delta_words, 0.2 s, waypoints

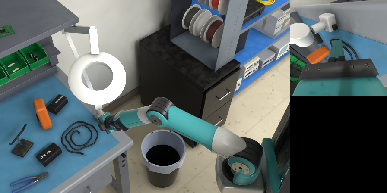R -229 1339 1008, -50 71 50, 50 71 -50, 0. Camera 2274, -1 75 66, 100 1 0

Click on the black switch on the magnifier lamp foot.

R left 26 down 36 away 22 cw 4
